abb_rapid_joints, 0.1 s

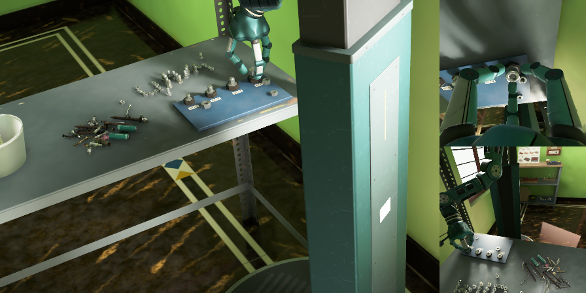R joints 63 11 68 41 -77 88, 305 -287 742, 0 0 -100, -94 -35 1, 34, tips 0 -25 152, 22 13 152, -22 13 152. Torso joints 752. Base. Camera -648 1034 1566, 54 -65 -54, -81 -57 -12
MoveAbsJ [62.8,11.1,67.6,40.6,-76.9,87.9], vmax, fine, tool0;
g_MoveTo 34.0;
Set_thumb [0.0,-25.1,151.8];
Set_index [22.0,12.7,152.0];
Set_middle [-22.0,12.7,152.1];
Set_torso [752.5];
Set_base [0.0,0.0,0.0];

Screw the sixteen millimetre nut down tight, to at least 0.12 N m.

MoveAbsJ [62.1,18.1,57.1,36.5,-91.7,64.2], vmax, fine, tool0;
g_MoveTo 34.4;
Set_index [22.2,13.1,151.9];
Set_middle [-22.2,13.1,151.9];
Set_base [0.1,0.0,0.0];
